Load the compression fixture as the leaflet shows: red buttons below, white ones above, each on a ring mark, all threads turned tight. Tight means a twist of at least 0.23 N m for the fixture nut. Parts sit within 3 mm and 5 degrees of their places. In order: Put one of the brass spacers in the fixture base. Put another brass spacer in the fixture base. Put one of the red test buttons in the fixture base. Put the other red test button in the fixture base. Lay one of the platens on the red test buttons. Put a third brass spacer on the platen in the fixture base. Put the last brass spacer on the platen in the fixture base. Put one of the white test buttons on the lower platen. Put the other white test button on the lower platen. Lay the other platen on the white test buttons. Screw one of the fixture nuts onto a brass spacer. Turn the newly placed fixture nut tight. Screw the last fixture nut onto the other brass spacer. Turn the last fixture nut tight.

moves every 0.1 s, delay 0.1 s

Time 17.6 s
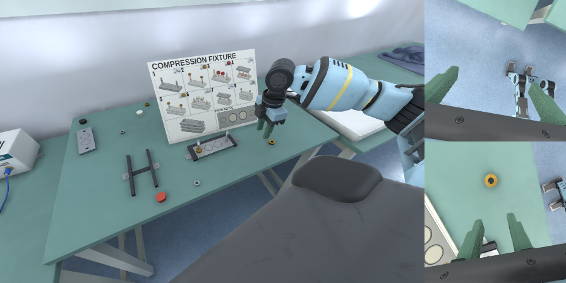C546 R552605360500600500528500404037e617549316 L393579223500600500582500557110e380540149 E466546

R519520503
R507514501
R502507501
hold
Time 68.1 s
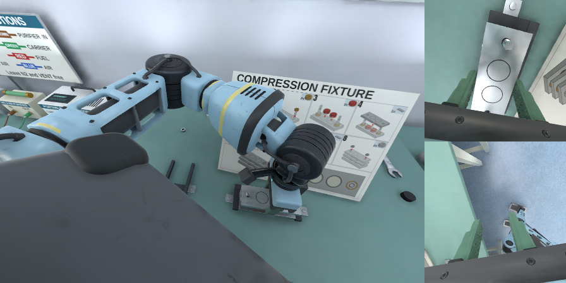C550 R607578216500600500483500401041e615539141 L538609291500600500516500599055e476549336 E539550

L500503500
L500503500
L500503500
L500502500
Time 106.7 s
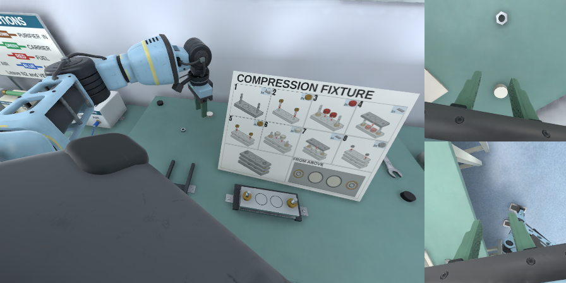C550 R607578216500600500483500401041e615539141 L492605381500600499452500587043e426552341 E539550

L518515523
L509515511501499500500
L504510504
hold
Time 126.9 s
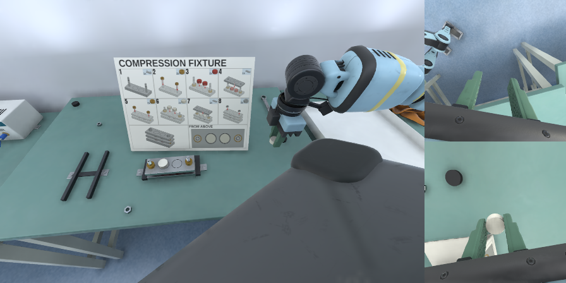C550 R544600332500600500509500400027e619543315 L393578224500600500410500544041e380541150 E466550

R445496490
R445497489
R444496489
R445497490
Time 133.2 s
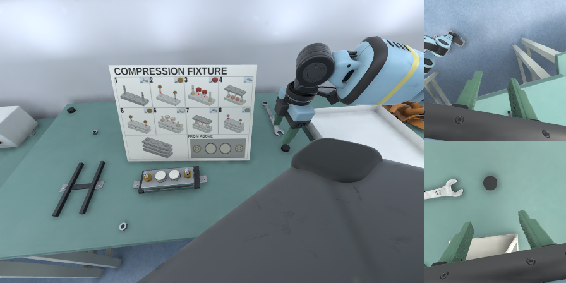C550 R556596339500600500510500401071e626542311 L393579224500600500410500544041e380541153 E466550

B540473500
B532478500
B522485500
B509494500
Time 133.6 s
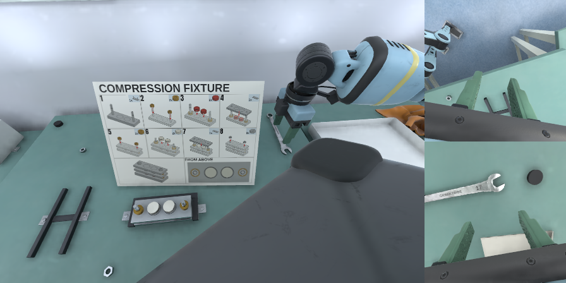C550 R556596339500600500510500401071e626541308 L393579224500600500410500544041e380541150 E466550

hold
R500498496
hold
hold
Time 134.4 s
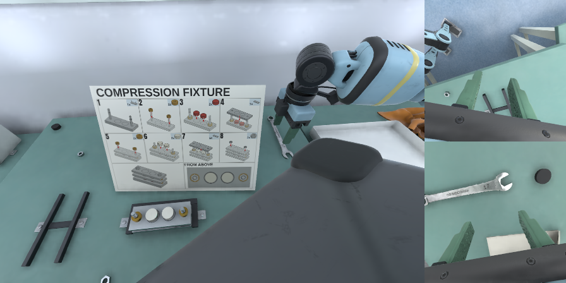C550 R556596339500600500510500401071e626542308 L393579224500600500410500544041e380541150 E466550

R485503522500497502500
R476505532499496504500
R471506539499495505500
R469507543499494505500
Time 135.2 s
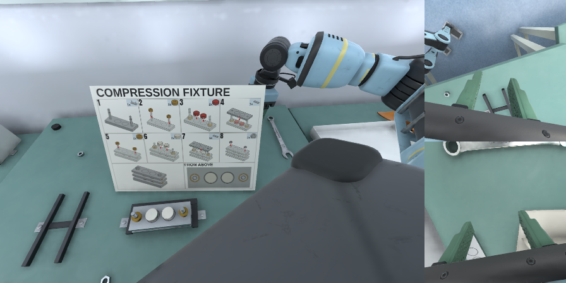C550 R533600367489599497524499403071e601544329 L393579224500600500410500544041e380541150 E466550

R450507519499495504500
R448506513
R447507509
R451510508501500501500
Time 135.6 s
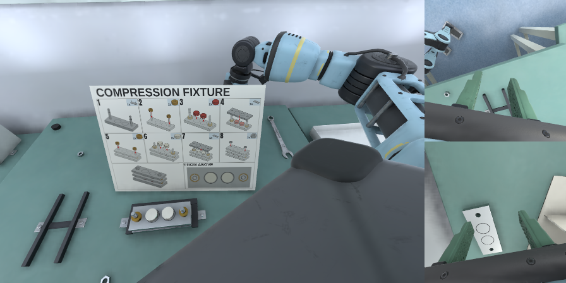C550 R511603375484599494529499404071e581547337 L393578224500600500410500544041e380541150 E466550

R458513507
R473516505
R487516502
R496510501
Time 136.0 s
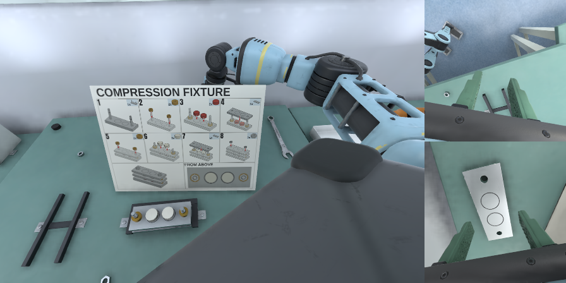C550 R496609378484599495529500404071e569551339 L393579224500600500410500544041e380541150 E466550

hold
hold
R500500500
R500501500
R501507500e500499500
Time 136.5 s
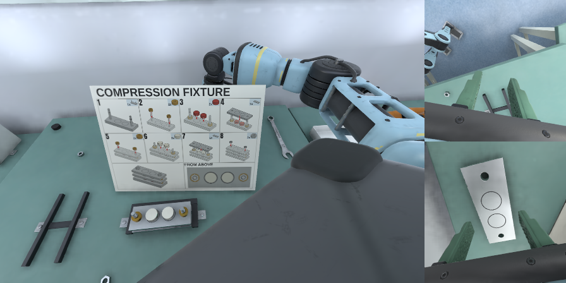C550 R496611378484599495529500404071e569551339 L393579224500600500410500544041e380541150 E466550

R503514500
R502515501
R501514500
R500508500
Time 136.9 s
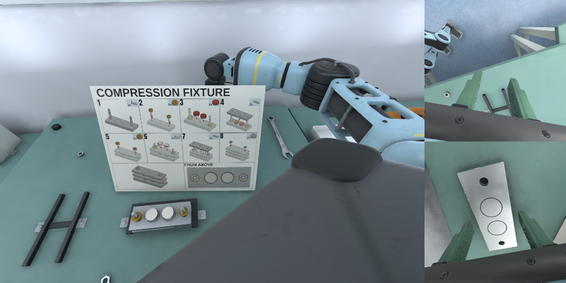C550 R496617378484599495529500404071e569553338 L393579224500600500410500544041e380541150 E466550

hold
hold
R500500500500500500460
R500500500500500500460
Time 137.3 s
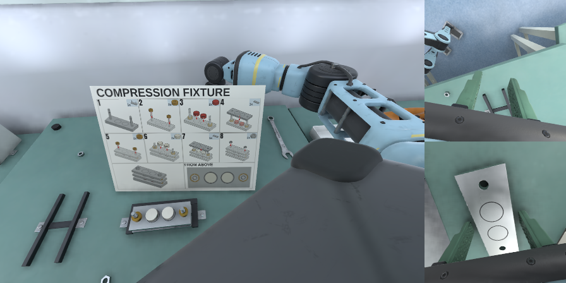C550 R496618378484599495529500404064e569554338 L393579224500600500410500544041e380541150 E466550

R500500500500500500460
R500500500500500500490
R500498500500500500490
R500488500500500500490
R502476499
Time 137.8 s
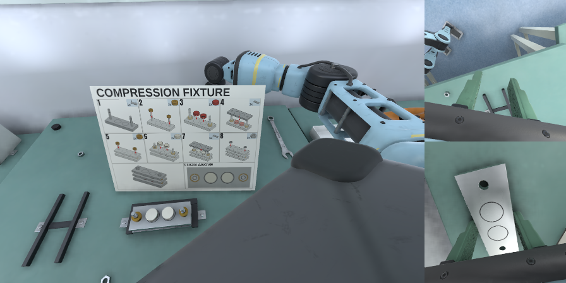C550 R496618378484599495529500404056e569553338 L393579224500600500410500544041e380541150 E466550

R512465498
R526460497
R538467496
R546478494e542488490
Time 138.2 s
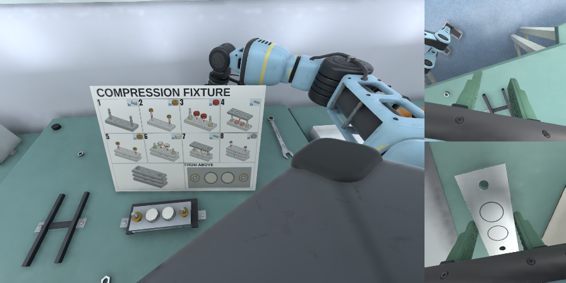C550 R504604377484599496529501404056e580548337 L393579224500600500410500544041e380541150 E466550

R549484493e543490487
R548483493e542493484
R546485493e538495483
R542487494e532494484
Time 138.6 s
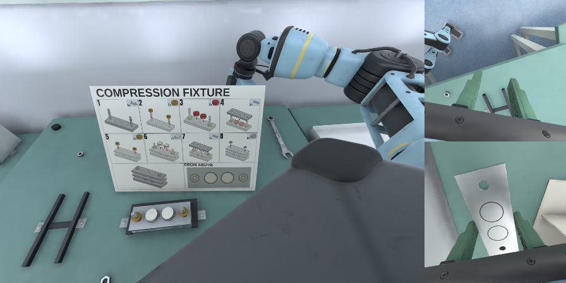C550 R522598374484599495529500404056e594545332 L393579224500600500410500544041e380541150 E466550

R531493496
R519498497
R508500499
R503499499
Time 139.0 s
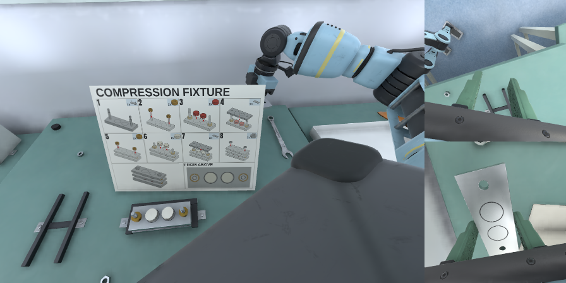C550 R537595372483599495529500404056e605543326 L393578224500600500410500544041e380541150 E466550

hold
hold
R500498500
B499502498
B498504494
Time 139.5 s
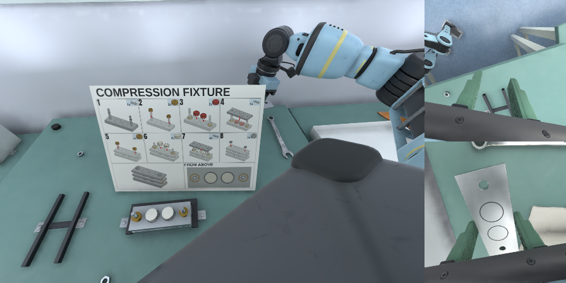C550 R537595372484599495529500404056e605543326 L393578224500600500410500544041e380541150 E466550

B497508490
B496511486
B496514482
B495516478
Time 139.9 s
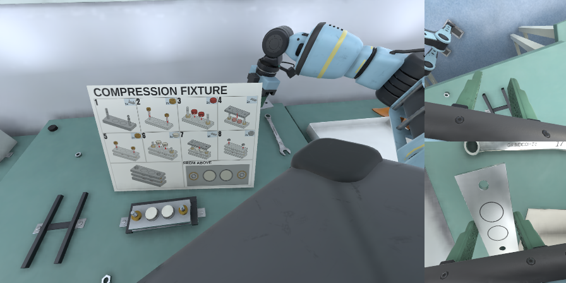C550 R537595372484599495529500404056e606543325 L393578224500600500410500544041e379541150 E466550

B494519475
B492522471
B492525468
B491527465
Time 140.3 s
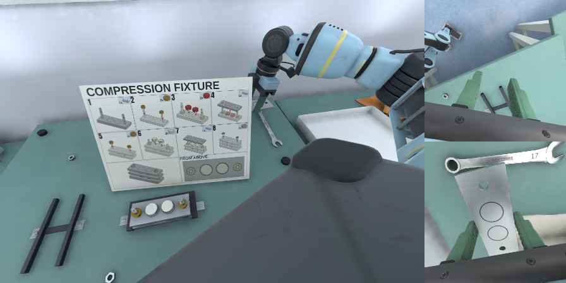C550 R537595372483599495529500404056e606543324 L393578224500600500410500544041e378541150 E466550

B491529462
B490531459
B490533456
B489535454
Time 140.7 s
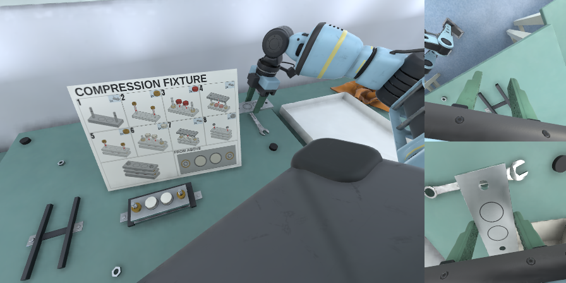C550 R537595372483599495529500404056e606543323 L393578224500600500410500544041e378541150 E466550

B489536453
B488537451
B488538450
B488540448
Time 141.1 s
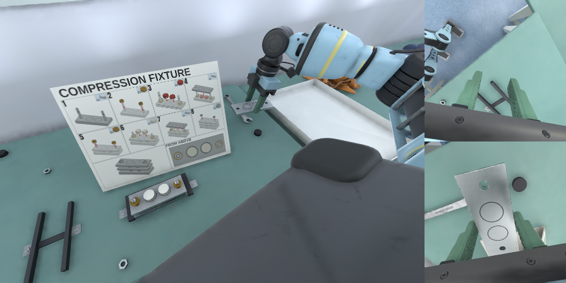C550 R537595372483599495529500404056e606543322 L393578224500600500410500544041e378541151 E466550

B488540448
B488540448
B488539449
B488539449
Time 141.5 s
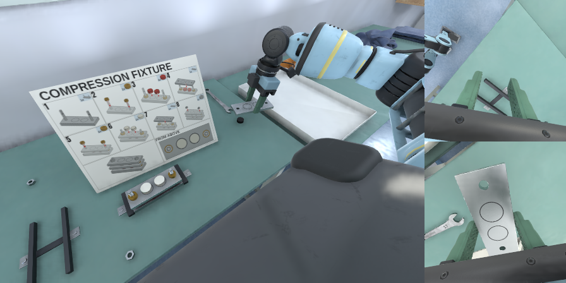C550 R537595372483599495529500404056e606543323 L393579224500600500410500544041e378541151 E466550

B488539449
B489538450
B489537451
B489536453
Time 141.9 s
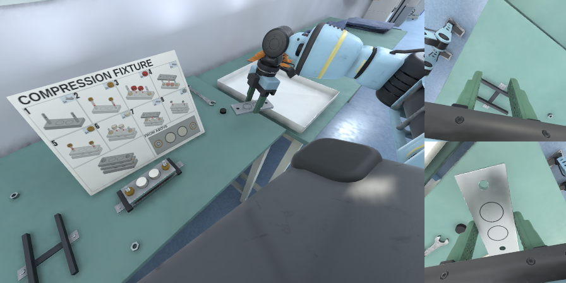C550 R537595372483599495529500404056e606543323 L393579224500600500410500544041e378541151 E466550

B489535455
B489533457
B490530459
B491528462
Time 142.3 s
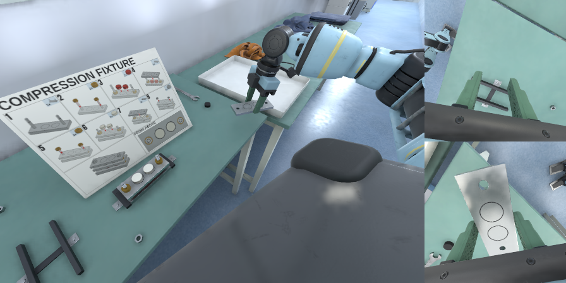C550 R537595372484599495529500404056e606543324 L393579224500600500410500544041e379541151 E466550

B492526466
B492524469
B493521473
B494519476
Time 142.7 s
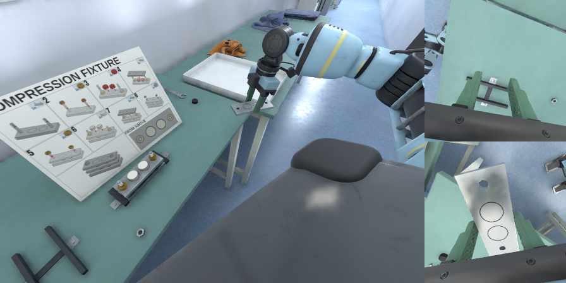C550 R537595372484599495529500404056e606543324 L393579224500600500410500544041e379541150 E466550

B495516479
B496512483
B497509487
B498506492
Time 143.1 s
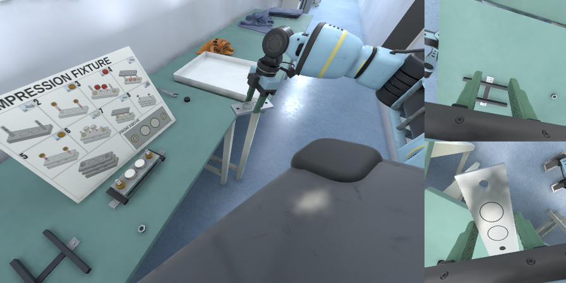C550 R537595372484599495529500404056e606543326 L393579224500600500410500544041e380541150 E466550

B498504496
hold
hold
hold
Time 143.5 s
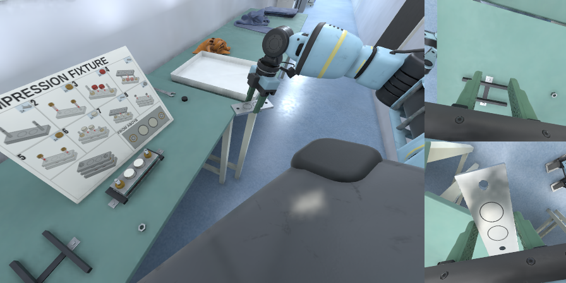C550 R537595372484599495529500404056e605543326 L393579224500600500410500544041e380541150 E466550

hold
hold
hold
E508500
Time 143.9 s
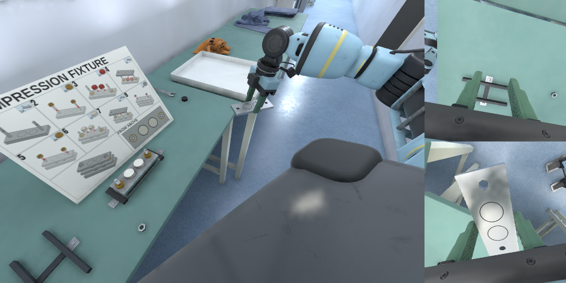C550 R537595372484599495529500404056e605543326 L393579224500600500410500544041e380541150 E466550

E529500
E561500
E594500
E620500
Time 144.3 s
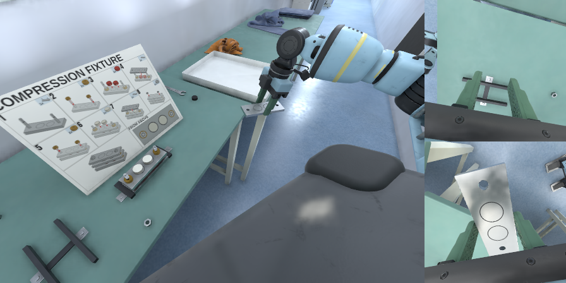C550 R558595365483599498514500401056e619543309 L393579241500600500418500557041e369541169 E474550

E636500
E638500
E627500
E602500
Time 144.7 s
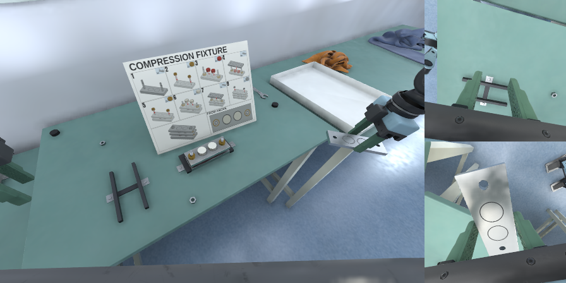C550 R622595312484599507458500409056e642543232 L415579297500600500462500593041e357541250 E507550

E568500
hold
hold
hold
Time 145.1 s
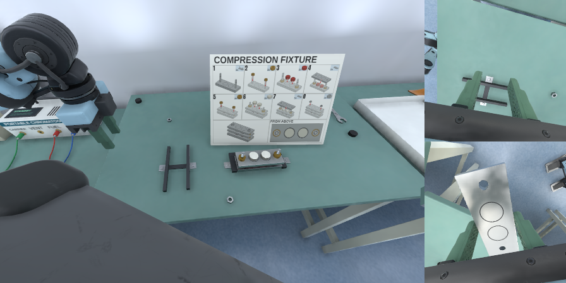C550 R640595274487599511434500425056e636543192 L438579319500600500491500600041e368541291 E524550

hold
hold
hold
R498498501500499500500
R489498505500496500500
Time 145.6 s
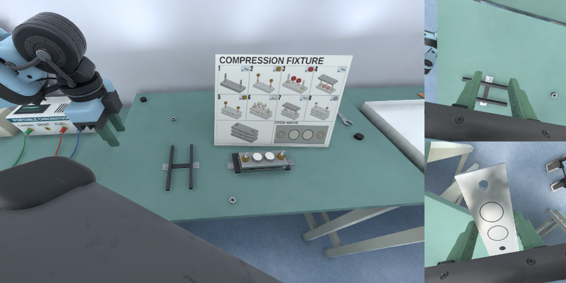C550 R640595272487599512433500426056e636543190 L439579320500600500492500600041e369541293 E525550

R478498511500492500500
R463498519500485500500
R452498525500478500500
R447498528500475500500e497501537
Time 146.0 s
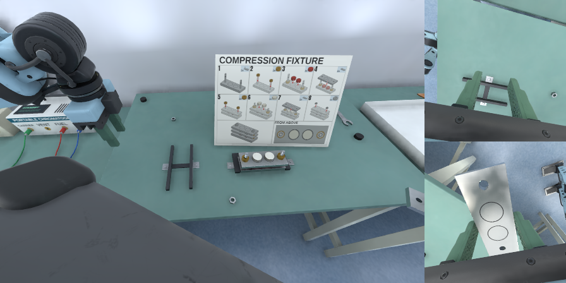C550 R628596278486599509447500415056e636544195 L439578320500600500492500600041e369541293 E525550

R446497528500475500500e495499540
R446497528500476500500e493500541
R447498527500476500500e489502545
R446498528500475500500e486501545
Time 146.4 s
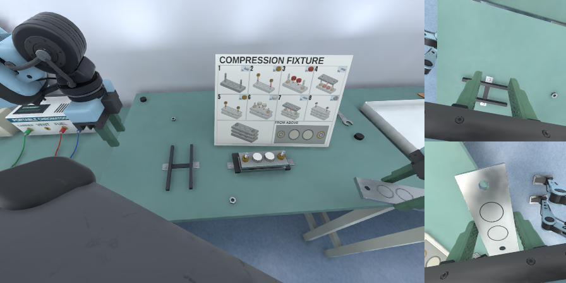C550 R602595292483599502487500401056e632545217 L439578320500600500492500600041e369541293 E525550

R447498528500475500500e482499547
R447499527500475500500e478500547
R447497528501476500500e474500547
R446498528500476500500e469499547
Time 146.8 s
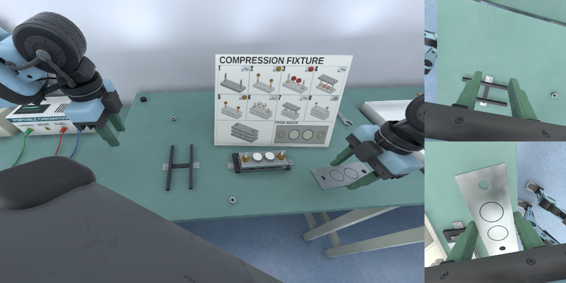C550 R579595304484599496525500403056e622545238 L439579320500600500492500600041e369541293 E525550

R447499527500475500500e464499547
R447497528500475500500e460498544
R449498527500476500500e458499539
R452498525500478500500e457499534
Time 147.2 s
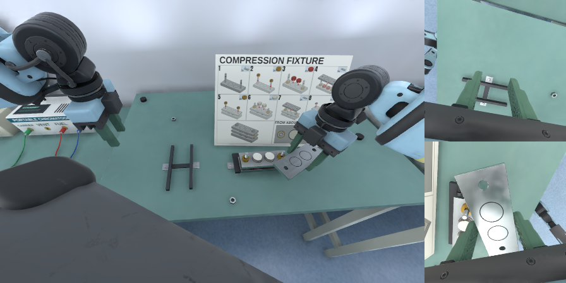C550 R556596316486599490559500419056e605545258 L439579320500600500492500600041e369541293 E525550

R459499521500482500500e460498528
R471503515501488500500e472500518
R485504508501494500500e484500510
R494503504
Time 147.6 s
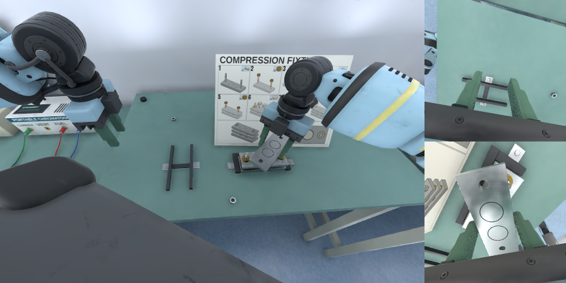C550 R542597323489599487574500433056e592545266 L439578320500600500492500600041e369541293 E525550

hold
R500499500500500500500
hold
hold
R500498500500504500500
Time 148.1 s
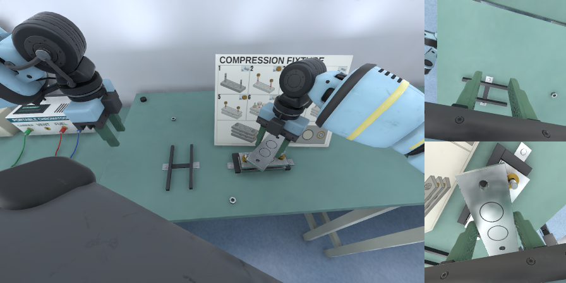C550 R542598324489599488574500433056e591545267 L439578320500600500492500600041e369541293 E525550

R500498500500510500500
R499499500500515500500
R499498500500517501500
R499498500500516501500
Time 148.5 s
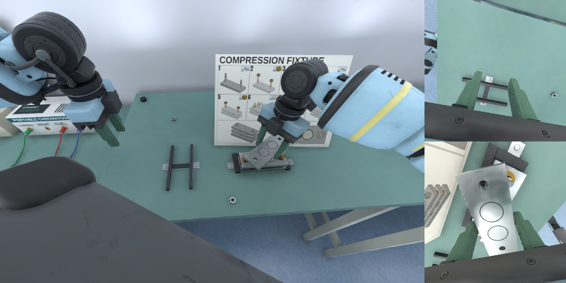C550 R541598324486599490559500420056e593546266 L439578320500600500492500600041e369541293 E525550

R499498500500516500500
R499498500500517500500
R500498500500517500500
R500498500500516500500e504497498
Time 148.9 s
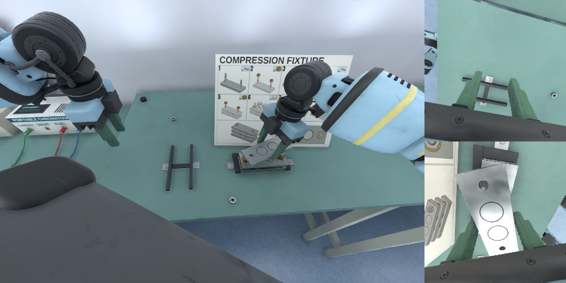C550 R541598324484599494537500407056e595547265 L439578320500600500492500600041e369541293 E525550

R499499501500516500500
R499498501500516500500
R499498500500516500500
R500499500500513500500
